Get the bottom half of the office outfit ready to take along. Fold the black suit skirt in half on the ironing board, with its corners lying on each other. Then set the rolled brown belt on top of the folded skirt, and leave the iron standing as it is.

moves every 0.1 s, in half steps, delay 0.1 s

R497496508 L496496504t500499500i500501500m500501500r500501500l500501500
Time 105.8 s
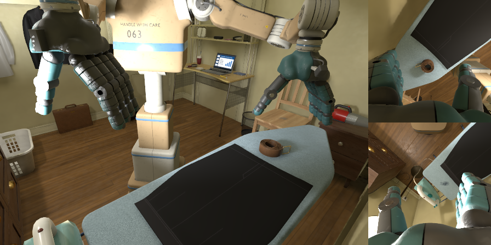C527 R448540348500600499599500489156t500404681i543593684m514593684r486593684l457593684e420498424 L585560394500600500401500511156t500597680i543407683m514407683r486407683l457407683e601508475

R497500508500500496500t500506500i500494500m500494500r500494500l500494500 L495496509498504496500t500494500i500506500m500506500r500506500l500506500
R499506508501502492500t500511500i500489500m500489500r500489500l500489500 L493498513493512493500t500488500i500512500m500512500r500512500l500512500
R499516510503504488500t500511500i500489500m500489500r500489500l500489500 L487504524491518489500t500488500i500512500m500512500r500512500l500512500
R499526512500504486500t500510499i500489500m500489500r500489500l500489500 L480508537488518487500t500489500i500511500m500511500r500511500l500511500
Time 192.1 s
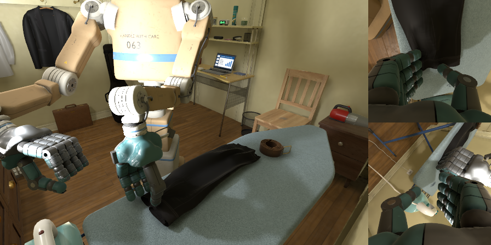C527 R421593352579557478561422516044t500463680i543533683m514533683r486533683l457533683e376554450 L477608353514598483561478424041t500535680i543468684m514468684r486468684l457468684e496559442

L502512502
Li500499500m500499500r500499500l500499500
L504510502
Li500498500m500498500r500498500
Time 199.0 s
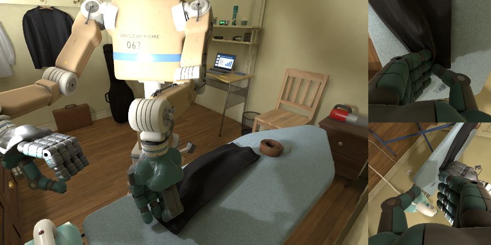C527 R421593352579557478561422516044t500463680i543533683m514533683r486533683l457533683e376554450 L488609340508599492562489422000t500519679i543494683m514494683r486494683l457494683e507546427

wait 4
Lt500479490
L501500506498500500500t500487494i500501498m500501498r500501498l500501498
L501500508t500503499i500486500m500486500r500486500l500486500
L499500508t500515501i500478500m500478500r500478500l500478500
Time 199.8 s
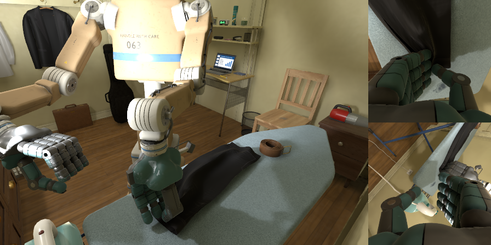C527 R421593352579557478561422516044t500463680i543533683m514533683r486533683l457533683e376554450 L488609340508599491562488422000t500519679i543493683m514493683r486493683l457493683e507546427

L497500510t500518502i500479501m500479501r500479501
L497498510t500520502i500484500m500484500r500484500l500485500
L497496510t500511501i500492500m500489500r500492500l500492500
Lt500505500m500492500
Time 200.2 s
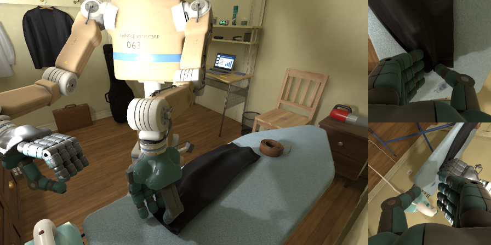C527 R421593352579557478561422516044t500463680i543533683m514533683r486533683l457533683e376554450 L488609341508599490562488422032t500531680i543472683m514472683r486472683l457472683e507548428

L499496508t500501500m500494500
L499496508498500498500t500499500
L497496508t500498500m500499500
L497496508t500495499i500502500m500502500r500502500l500502500
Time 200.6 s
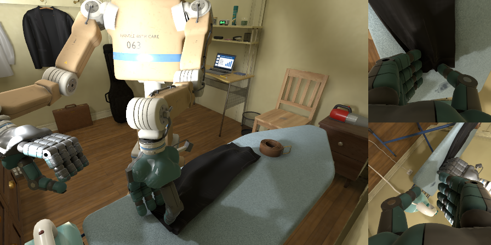C527 R421593352579557478561422516044t500463680i543533683m514533683r486533683l457533683e376555450 L487609342508599490562487423042t500535680i543468683m514468683r486468683l457468683e506549429

L499496508t500492498i500503499m500503499r500503499l500503499
hold
L501496506t500495499i500502500m500502500r500502500l500502500
L501494506t500498500
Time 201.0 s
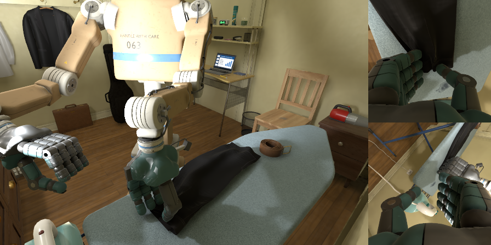C527 R421593352579557478561422516044t500463680i543533683m514533683r486533683l457533683e376554450 L486609343509599489562486423035t500530679i543470683m514470683r486470683l457470683e506550430

L502488504t500501501i500500501m500500501r500500501l500500501
L504478502t500505502i500497501m500497501r500497501l500497501
L504462500t500507501i500496500m500496500r500496500l500496500
L502448500i500496500m500496500r500496500l500496500
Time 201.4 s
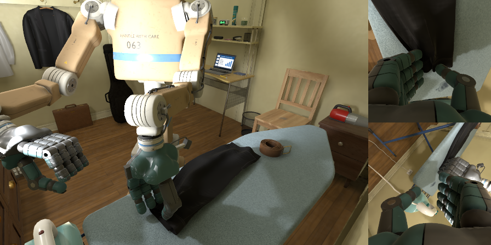C527 R421593352579557478561422516044t500463680i543533683m514533683r486533683l457533683e376554450 L486608343509599490562486423033t500530679i543471683m514471683r486471683l457471683e506549430

L502440502
L502440502
L502462502
L500486504
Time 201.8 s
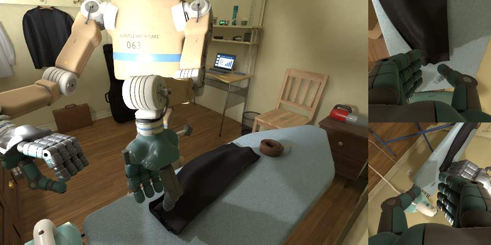C527 R421593352579557478561422516044t500463680i543533683m514533683r486533683l457533683e376554450 L487596343509599489562486423043t500535680i543467683m514467683r486467683l457467683e507547428

hold
hold
R501494506 L514494513496506504500t500504500i500497500m500497500r500497500l500497500
R501492508 L529490523493510509500t500509500i500491500m500491500r500491500l500491500
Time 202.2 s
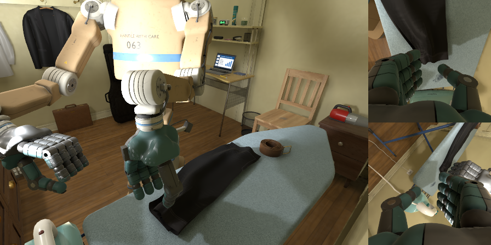C527 R421593352579557478561422516044t500463680i543533683m514533683r486533683l457533683e376554450 L487595343508599489562486422044t500536680i543467683m514467683r486467683l457467683e507547428

R500490514 L557490544493512509500t500514500i500486500m500486500r500486500l500486500
R500488518 L577486558493512509500t500518500i500483500m500483500r500483500l500483500
R498486520 L588486564493510509500t500520500i500482500m500482500r500482500l500482500
R496486519 L588486564495510509500t500519500i500484500m500484500r500484500l500484500
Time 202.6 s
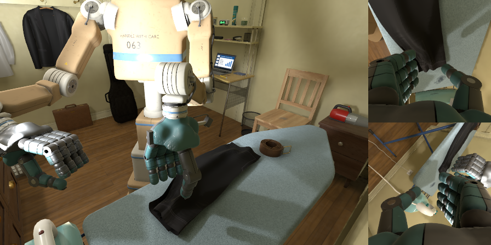C527 R421591355579557478561422516044t500463680i543533683m514533683r486533683l457533683e375556452 L499592352500598483555485418071t500548680i543452683m514452683r486452683l457452683e517558437

R494488517 L588486564497512508500
R496488517 L586486565499512506500
R496488519 L586488565500510504500
R494490519 L586490565502510502500t500502500
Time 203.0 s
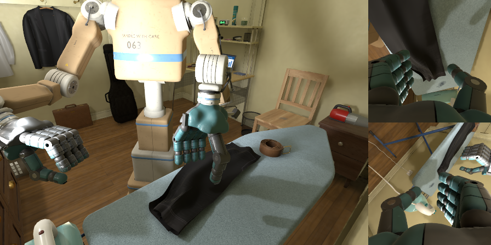C527 R420589358579557478561422516044t500463680i543533683m514533683r486533683l457533683e374558455 L517590365494598480549485414098t500563680i543439683m514439683r486439683l457439683e539564448

R492488519 L586490565506510497500
R494488517 L586490563507510495500
R494490517 L586492563509510495500
R494488519 L586496563511510493500
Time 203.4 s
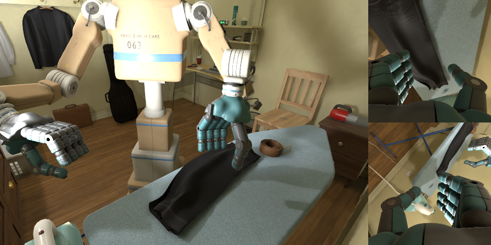C527 R419588361579557478561422516044t500463680i543533683m514533683r486533683l457533683e372560458 L535588379494598483542487410099t500564680i543439683m514439683r486439683l457439683e561561459

R494488519 L584498563511508493500
R492488519 L582498565509508493500
R492488519 L582498565509510495500
R492488519 L584500565509510495500
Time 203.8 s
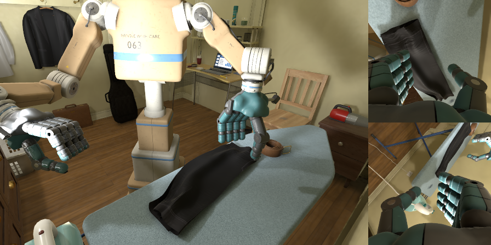C527 R418586364579558478561422516044t500463680i543533683m514533683r486533683l457533683e370561461 L551589390498599490536491407099t500564680i543439683m514439683r486439683l457439683e580552470

R492488517 L584502563507510495500
R492490517 L582504563506510497500
R494490517 L582504563506510499500
R494488519 L582504565506508499500
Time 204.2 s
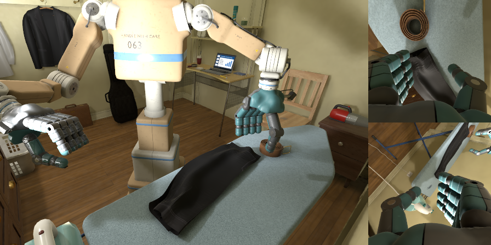C527 R416584368579558478561422516044t500463680i543533683m514533683r486533683l457533683e368562464 L571590405500600496528496404099t500564680i543439683m514439683r486439683l457439683e597534484

R492488517 L582506565504508500500
R492490517 L580506561504510500500
R494492515 L560502547504510500500
R495492509 L536498530502510500500
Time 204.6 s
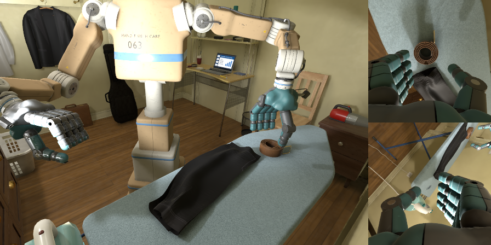C527 R415582372579557478561422516044t500463680i543533683m514533683r486533683l457533683e366563466 L589593418500600499521499402099t500564680i543439683m514439683r486439683l457439683e607508496

L516496516
hold
hold
hold
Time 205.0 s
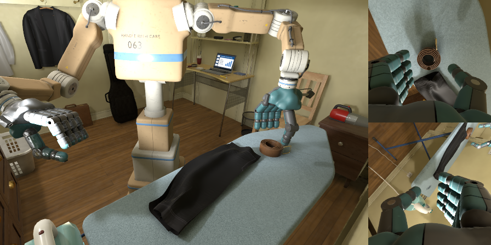C527 R415582372579557478561422516044t500463680i543533683m514533683r486533683l457533683e366563467 L592593420500600500517500402099t500564680i543439683m514439683r486439683l457439683e608499497

L498494504500500500500
R498498504
R496498504
R494498505
hold
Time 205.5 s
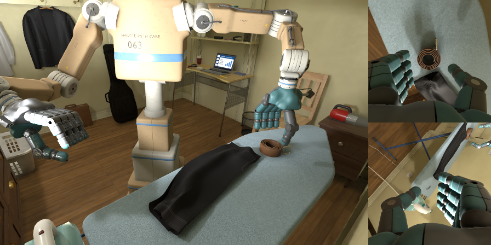C527 R415582372579557478561422516044t500463680i543533683m514533683r486533683l457533683e366563467 L592593420500600500517500402099t500564680i543439683m514439683r486439683l457439683e608499497

hold
R498498502
hold
L499504508t500499500i500501500m500501500r500501500l500501500
L499526512
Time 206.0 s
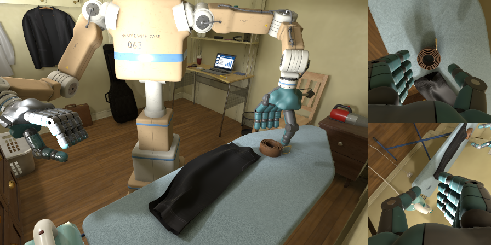C527 R415582372579557478561422516044t500463680i543533683m514533683r486533683l457533683e365563467 L592593420500600500517500402099t500564680i543439683m514439683r486439683l457439683e608499497

L498546514
L497556512
L499554508
L498544504t500495500i500502500m500502500r500502500l500502500
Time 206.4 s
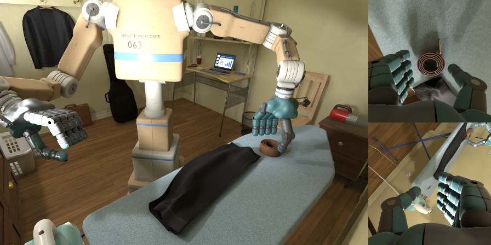C527 R415582372579557478561422516044t500463680i543533683m514533683r486533683l457533683e365563467 L592604422500600500517500401098t500564680i543440683m514440683r486440683l457440683e607512501

L496530502t500496500i500504500m500504500r500504500l500504500
L496518502i500502500m500502500r500502500l500502500
L498508504t500492500i500504500m500504500r500504500l500504500
L500500504t500486500i500506500m500506500r500506500l500506500
